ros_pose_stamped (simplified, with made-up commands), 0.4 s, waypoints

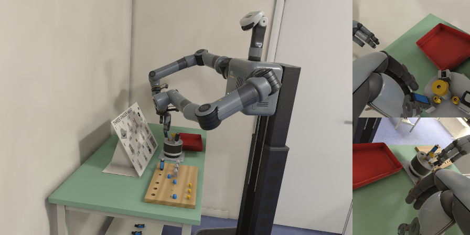R 428 -479 170, -1 0 -100, -18 98 0, 36, tips 17 20 123, 26 73 125, 6 73 124, -13 40 66. L 433 -164 159, -5 -2 -100, 29 96 -3, 20, tips 16 -28 124, 25 -64 125, 6 -65 125, -14 -43 57. Base. Camera 691 1313 679, -20 -94 -29, -98 18 8
right_pose: {position: {x: 0.4279, y: -0.4786, z: 0.1701}, orientation: {x: 0.092, y: -0.996, z: -0.001, w: 0.004}}
right_gripper: {position: 0.0359}
right_thumb: {thumb_x: 0.0169, thumb_y: 0.0202, thumb_z: 0.1231}
right_index: {index_x: 0.0259, index_y: 0.0725, index_z: 0.1246}
right_middle: {middle_x: 0.0056, middle_y: 0.0726, middle_z: 0.1244}
right_ring: {ring_x: -0.0131, ring_y: 0.0398, ring_z: 0.0664}
left_pose: {position: {x: 0.4332, y: -0.1639, z: 0.1586}, orientation: {x: -0.148, y: -0.989, z: 0.013, w: 0.023}}
left_gripper: {position: 0.0199}
left_thumb: {thumb_x: 0.0161, thumb_y: -0.0278, thumb_z: 0.1236}
left_index: {index_x: 0.0250, index_y: -0.0635, index_z: 0.1252}
left_middle: {middle_x: 0.0056, middle_y: -0.0648, middle_z: 0.1246}
left_ring: {ring_x: -0.0136, ring_y: -0.0431, ring_z: 0.0566}
base: {forward: 0.0000, left: 0.0000, turn_left: 0.000}

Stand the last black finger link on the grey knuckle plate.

right_pose: {position: {x: 0.4277, y: -0.4784, z: 0.1704}, orientation: {x: 0.092, y: -0.996, z: -0.001, w: 0.004}}
right_gripper: {position: 0.0358}
right_thumb: {thumb_x: 0.0170, thumb_y: 0.0202, thumb_z: 0.1231}
right_index: {index_x: 0.0258, index_y: 0.0725, index_z: 0.1246}
right_middle: {middle_x: 0.0056, middle_y: 0.0725, middle_z: 0.1243}
right_ring: {ring_x: -0.0133, ring_y: 0.0399, ring_z: 0.0660}
left_pose: {position: {x: 0.4323, y: -0.1637, z: 0.1884}, orientation: {x: -0.148, y: -0.989, z: 0.013, w: 0.023}}
left_gripper: {position: 0.0269}
left_thumb: {thumb_x: 0.0171, thumb_y: -0.0248, thumb_z: 0.1235}
left_index: {index_x: 0.0260, index_y: -0.0685, index_z: 0.1252}
left_middle: {middle_x: 0.0056, middle_y: -0.0678, middle_z: 0.1246}
left_ring: {ring_x: -0.0135, ring_y: -0.0401, ring_z: 0.0653}
base: {forward: 0.0001, left: 0.0000, turn_left: 0.000}
